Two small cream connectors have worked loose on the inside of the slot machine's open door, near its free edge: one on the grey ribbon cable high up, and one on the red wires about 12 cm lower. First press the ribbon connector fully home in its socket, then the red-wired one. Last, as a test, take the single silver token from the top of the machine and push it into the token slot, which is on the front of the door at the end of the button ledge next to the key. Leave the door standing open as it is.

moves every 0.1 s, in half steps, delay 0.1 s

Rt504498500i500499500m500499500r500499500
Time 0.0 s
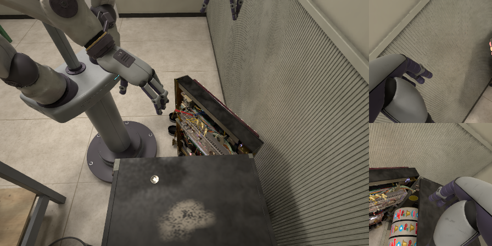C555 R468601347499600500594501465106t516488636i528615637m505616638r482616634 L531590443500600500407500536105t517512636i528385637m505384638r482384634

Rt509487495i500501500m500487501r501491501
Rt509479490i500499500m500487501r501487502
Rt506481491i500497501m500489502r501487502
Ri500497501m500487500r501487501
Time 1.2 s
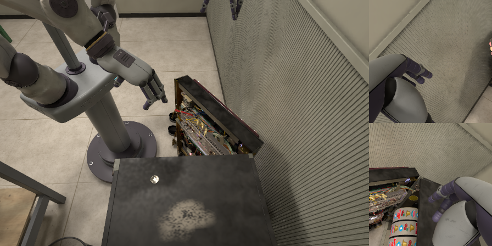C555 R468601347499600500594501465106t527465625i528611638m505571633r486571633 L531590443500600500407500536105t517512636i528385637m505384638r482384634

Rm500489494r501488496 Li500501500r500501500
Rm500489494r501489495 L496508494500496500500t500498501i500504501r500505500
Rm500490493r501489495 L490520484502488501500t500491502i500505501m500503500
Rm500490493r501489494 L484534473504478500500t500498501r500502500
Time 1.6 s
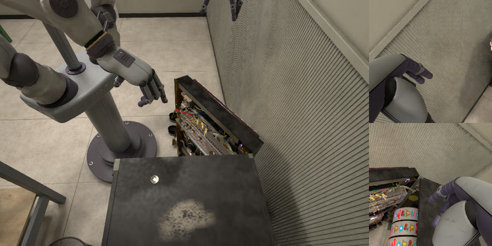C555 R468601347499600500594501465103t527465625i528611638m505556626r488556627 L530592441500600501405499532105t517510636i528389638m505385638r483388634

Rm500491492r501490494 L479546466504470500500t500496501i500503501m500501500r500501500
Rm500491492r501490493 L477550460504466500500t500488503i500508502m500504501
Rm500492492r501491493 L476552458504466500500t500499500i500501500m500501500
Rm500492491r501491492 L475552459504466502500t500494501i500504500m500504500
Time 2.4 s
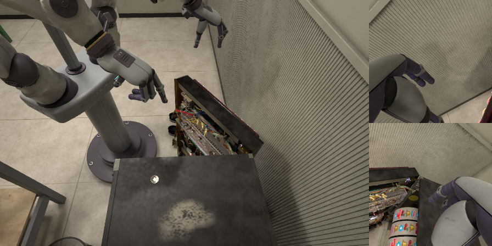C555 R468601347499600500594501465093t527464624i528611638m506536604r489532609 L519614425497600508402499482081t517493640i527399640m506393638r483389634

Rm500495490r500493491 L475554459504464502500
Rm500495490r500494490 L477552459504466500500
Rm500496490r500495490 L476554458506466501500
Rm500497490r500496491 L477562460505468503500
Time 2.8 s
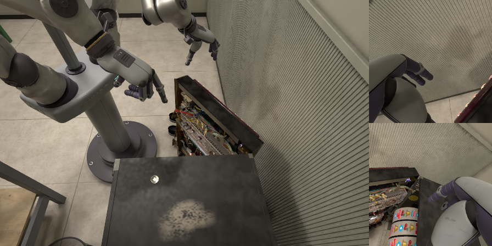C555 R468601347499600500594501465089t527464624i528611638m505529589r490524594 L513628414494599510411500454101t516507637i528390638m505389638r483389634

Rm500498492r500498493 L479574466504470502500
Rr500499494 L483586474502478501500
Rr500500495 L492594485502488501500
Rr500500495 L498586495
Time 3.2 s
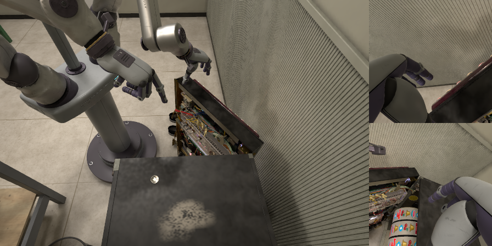C555 R468601347499600500594501465088t527464624i528611638m506527583r490522588 L510644410492599511419500442101t516507637i528390638m506389638r483389634

Rr500500496 L499572497500498500500
Rr500501496 L498552499
Rr500501496 L500534500
Rr500501496 L500518500
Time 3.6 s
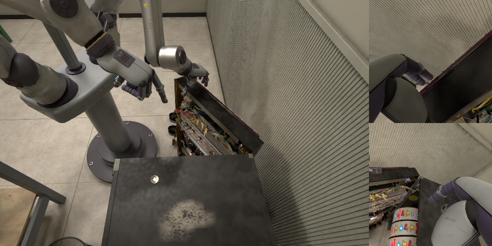C555 R468601347499600500594501465088t527464624i528611638m505527583r490523581 L510657410492599511419500441101t516507637i528390638m506389638r483389634

Rr500501496 L500508500
Rr500501496
hold
hold
Lt500494500i499506500m500505500r501506500
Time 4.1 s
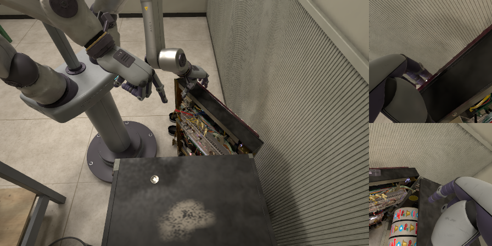C555 R468601347499600500594501465088t527464624i528611638m506527583r489524577 L510658410492599511419500441101t517507637i528390638m505389638r483389634

Lt500489500i499511500m500511500r501512500
Lt500489500i500501500m500511500r501512500
Lt500490499i500497500m500511499r501512500
Lt500503499m500511499r500499500
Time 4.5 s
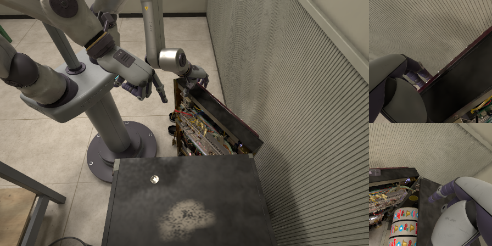C555 R468601347499600500594501465088t527464624i528611638m506527583r489524577 L510658410492599511419500441084t517496637i528391638m505400638r484400634

Lt500490501i499509501m500502500r500502500
Lt500478500i499518501m500504499r500503500
Lt501466498i498522501m500505499r500504500
Lt501471498m500508499r500505500
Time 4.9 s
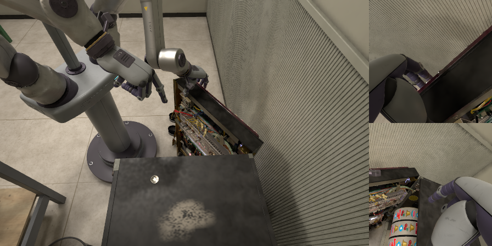C555 R468601347499600500594501465088t527464624i528611638m506527583r489524577 L510658410492599512419500442077t517492637i527396638m505400638r484400634

Lt501472497i498521500m500512499r500506500
Li498522500
Lt501474498r500507500
hold
R502502501
R506512507502494501500
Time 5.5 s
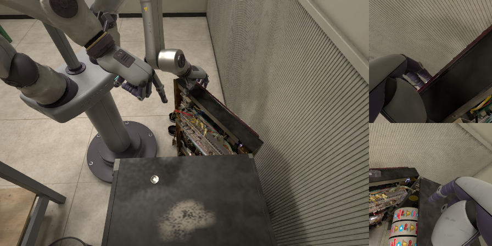C555 R468601347499600500594501465088t527464624i528611638m505527583r489524577 L510658410493599512419501442076t517491636i527396638m506401638r484400634

R510528516504486502500
R514546526505480503500
R521564536507472503500
R523580546510466502500
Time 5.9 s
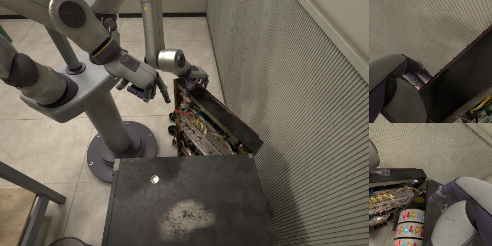C555 R472611352497600504598504479088t527464624i528611638m505527583r489524577 L510658410493599512419501442076t517491636i527396638m506401638r484400634

R521592554513462500500
R519598559515460496500
R516604565519458491500
R511604567522460486500
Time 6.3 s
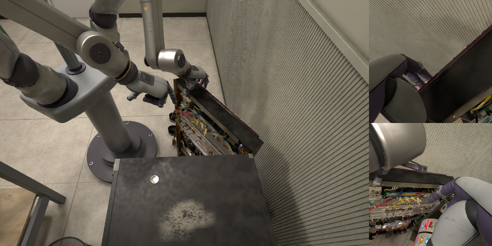C555 R476632366497599514600502510088t527465624i528611638m506527583r489524577 L510658410493599512419501442076t517491636i527396638m506401638r484400634

R505602564522464482500
R500596562521468479500
R496588556521474474500
R493580548520482472500
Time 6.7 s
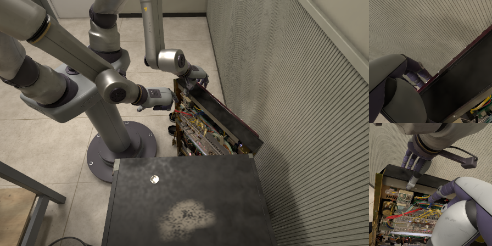C555 R477653380507595530593483532088t527465624i528611638m505527583r489524577 L510658410493599512419501442076t517491636i527396638m506401638r484400634

R492572536518490471500
R492560527514496471500
R489552519510502474500
R488546512507504477500
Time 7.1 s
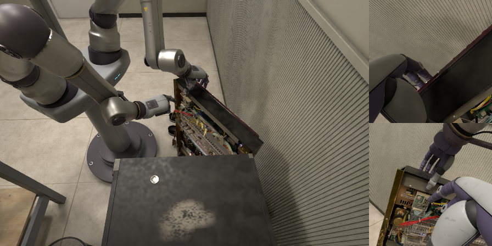C555 R476665386523589539587463534088t527465624i528611638m505527583r489524577 L510658410493599512419501442076t517491636i527396638m506401638r484400634

R489536504503506479500
R491530500501508483500
R491522500500508487500
R494516499500506491500
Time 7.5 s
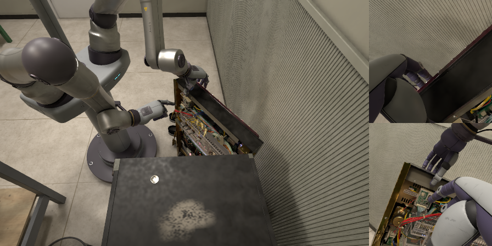C555 R474673387539584539581449528088t527465624i528611638m505527583r489524577 L510658410493599512419501442076t517491636i527396638m505401638r484400634

R496510498500502496500
hold
hold
R508514506500500500500
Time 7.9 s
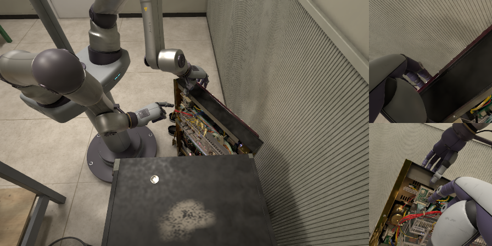C555 R473674387541583538581447527088t527465624i528611638m506527583r489524577 L510658410493599512419501442076t517491636i527396638m506401638r484400634

R518530513
R527542517
R530546521500498500500
R526532519
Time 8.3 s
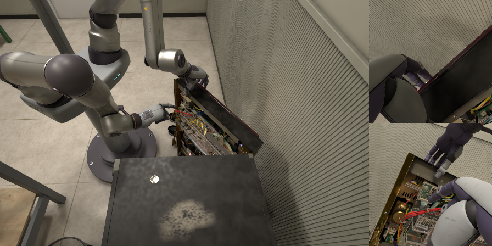C555 R478682390541583538580447528088t527465624i528611638m505527583r489524577 L510658410493599512419501442076t517491636i527396638m505401638r484400634

R521514516
R516506512
R514502509
R511502510
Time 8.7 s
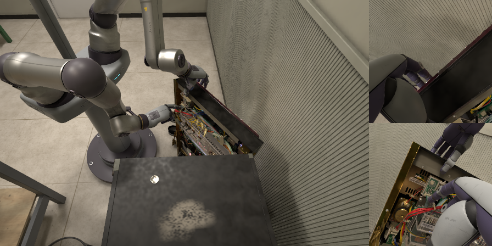C555 R482685393541583539580447528088t527465624i528611638m506527583r489524577 L510658410493599512419501442076t517491636i527396638m506401638r484400634

R511502510i500499500
R513504510
R514504513
Ri500501500
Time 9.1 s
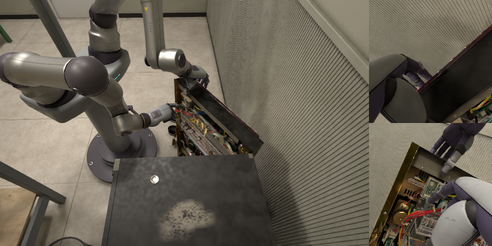C555 R484684394542582539580446527087t527465624i528608639m505527583r489524577 L510658410493599512418501442075t517489637i527395638m506400638r484399634

Ri500501500
R504508506
Ri500504499
R502508505i501505499
R494506499i501507498
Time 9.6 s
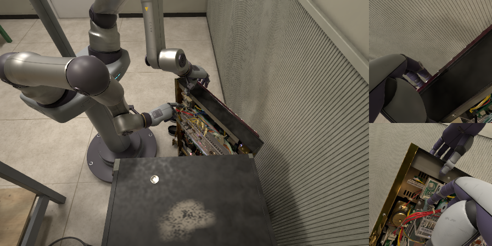C555 R485684394543581539579445527086t527465624i528607639m505527583r489524577 L511658410493599512418501442075t516489637i528394638m506399638r484398633

R482504492i501507498
R465500479i501507498
R454502472499500502500i500502499
R453526482504502502500i500499500
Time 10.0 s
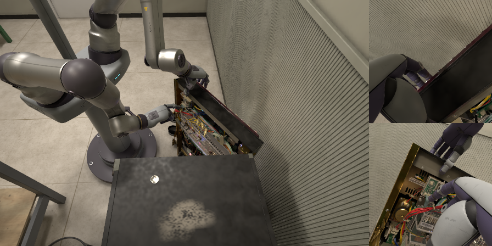C555 R477685390542582539580447527090t527465624i528614637m506527583r489524577 L510658410493599512418501442075t517489637i527395638m506400638r484399634

R461552499506502501500i500497501
R471568515511504501500i500497501
R479572526517506501500
R486574531521508503500
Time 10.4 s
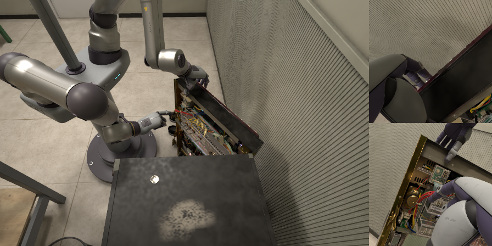C555 R471698393542579544581445520088t527465624i528611638m506527583r489524577 L510658410493599512418501442075t517490637i527395638m506400638r484399634

R492570532522508501500
R500556529519506502500
R502538523514504502500
R503518512508504502500
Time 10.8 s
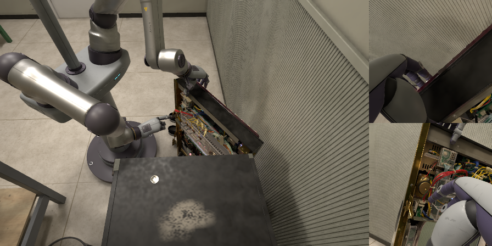C555 R471711400543572554583445508088t527465624i528611638m505527583r489524577 L510658410493599512418501442075t517490637i527395638m505400638r484399634

hold
R500500500500500500500
hold
R502500501
R507506508
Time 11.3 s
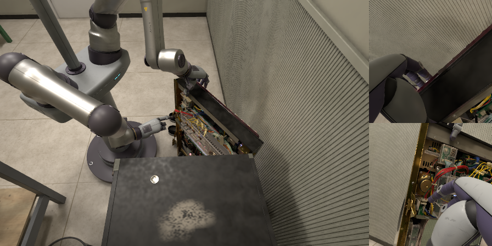C555 R471711401544572554583445507088t527465624i528611638m506527583r489524577 L510658410493599512418501442075t517490637i527395638m506400638r484399634

R513512515
R515514516
R517514517
R517512515
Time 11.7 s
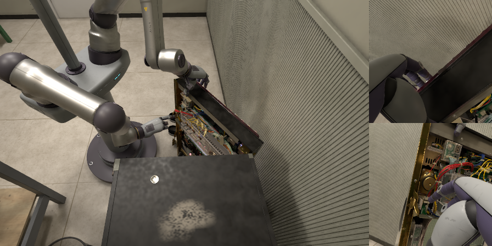C555 R474714404544572554583445507088t527465624i528611638m505527583r489524577 L510658410493599512418501442075t517490637i527395638m505400638r484399634

R516508512
R513504510
R513502510
R512502508
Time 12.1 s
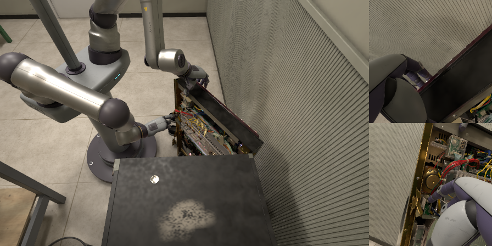C555 R477715406544572554583444507088t527465624i528610638m506527583r489524577 L510658410493599512418501442075t517489637i527395638m506400638r484399634

R512504508i500499501
R508506506i500496501
R506510505i500497501
R505512504i500501500
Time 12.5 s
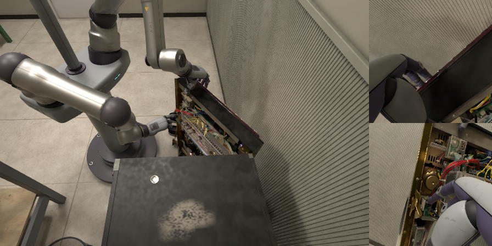C555 R479715407545571554582443506086t527465624i527606639m506527583r489524577 L510658410493599512418501442075t517489637i527395638m505399638r484399633

R501510503
R503512504i501507498
R503512504i501510497
Ri501510497 Lt501477498i498524501
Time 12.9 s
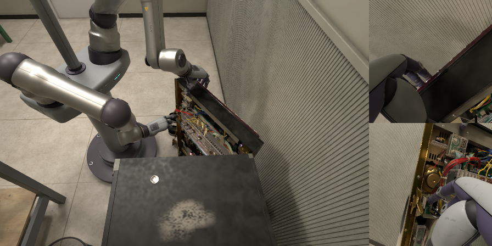C555 R478716407545571554582443506088t527465624i528611638m505527583r489524577 L511658410493599512418501442075t516489637i528394638m506399638r484398633

R505508503i501510496
Ri501506497
Ri501505498
R505502498i500501500
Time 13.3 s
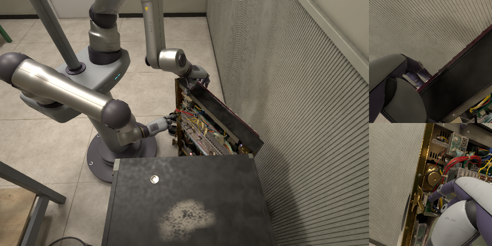C555 R478717407545571554582443506089t527465624i528613637m506527583r489524577 L511658410493599512418501443075t516488637i528394638m506399638r484398633

R494500489i500495502
R484496482
R484488486
R492482494i500500501
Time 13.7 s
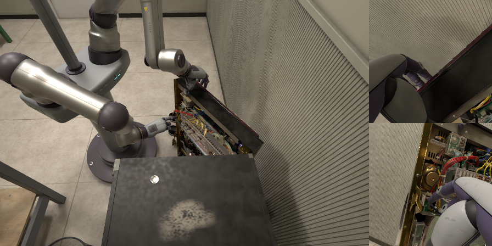C555 R476716404544572554583444507087t527465624i528609639m505527583r489524577 L510658410493599512418501442075t517490636i527395638m506401638r484400634

R498482499i500502499
R503484504
R510492507i500503499
R514498509i500504498
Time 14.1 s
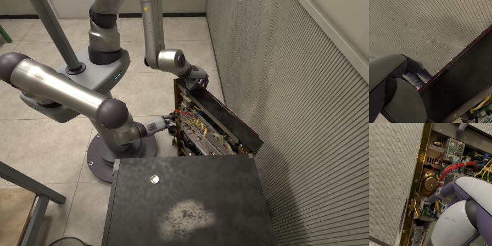C555 R476713405544572554583445507088t527465624i528611638m506527583r489524577 L510658410493599512419502442075t517490636i527396638m505401638r484400634

R513502510
R515504511
R515506511i501505498
R511506510i501505498
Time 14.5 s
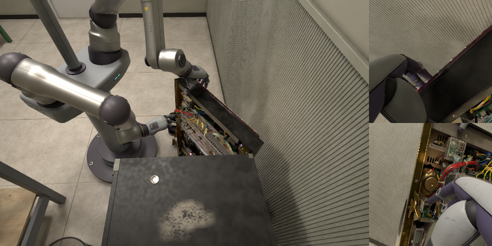C555 R478713406544572554583444506086t527465624i528607639m505527583r489524577 L511658410493599512418502442075t516489637i527395638m506400638r484399634

R509510509
R507512508i501507497
R506512507i501512496
R506514507i501511497
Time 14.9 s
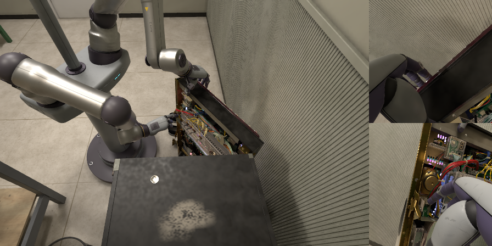C555 R479715407545571554582443506087t527465624i528608638m505527583r489524577 L511658410493599512418502443075t516488637i528394638m506399638r484398633

R506516507i500504499
R506514505i500498501 Lt502476497i498523500m500512499r500506501
Ri499495502
Ri499495502
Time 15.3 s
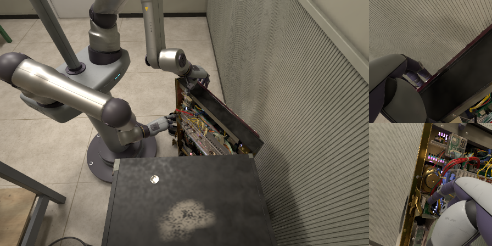C555 R479716407545571554582443506085t527465624i527604639m506527583r489524577 L511658410493599512418501443075t517487636i528393637m505398637r484397634

R503504504i500496501 Lr500505500
Ri500503499
Ri501511497
R498500499i501513497 Lt501481499i499517502m500508500r500503500
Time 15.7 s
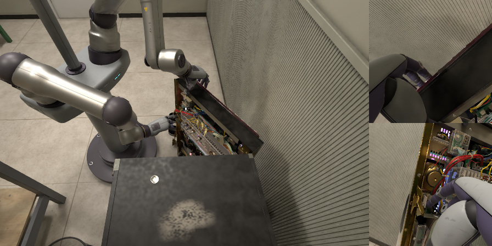C555 R479717407544572554583444507083t527465624i527601640m506527583r489524577 L510658410493599512418501442075t517488636i528394637m506399637r484398634

R484500488i501513497 Lt500494500i500506501m500503500r500501500
R466498473i501513497 Lt500501500i500499500m500499500r500499500
R448500456499500502500i501509497 Lt500501500i500499500m500499500r500499500
R437500446499500506500i500500501 Lt500501500i500499500m500498500r500498500
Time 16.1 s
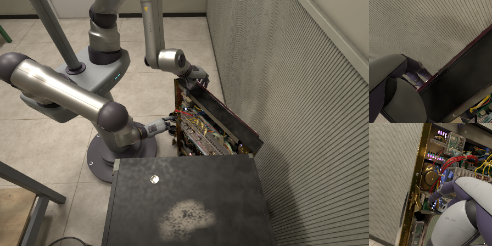C555 R471717400543573553584446507090t527465624i528615636m505527583r489524577 L510658410492599512419501442080t517491636i528392637m505397637r483396633

R435494436499498506500i500496501 Lt500501500i500498500m500498500r500497500
R438490438500494504500i500496501 Lt500506500i500496500m500495500r500495500
R443494458501494498500 Lt500516500i501493499m500489500r499490500
R447500477503498493500 L500496500t500516500i500495500m500491500r499493500
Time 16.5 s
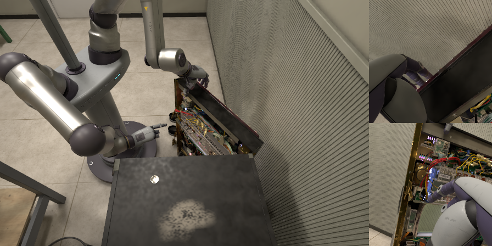C555 R457715390541573554584446509088t527465624i528611638m505527583r489524577 L510658410492599511419500441099t517502637i528386637m506388637r483388634

R459502489i500499500 L500480500t500509500i500499501m500497500r500498500
R472500494504500497500i500499501 L500458500i500503501m500503500r500502500
R487500499i500499501 L501436503i500505501r500503500
Ri500500501 L499422502t500499500i500504500
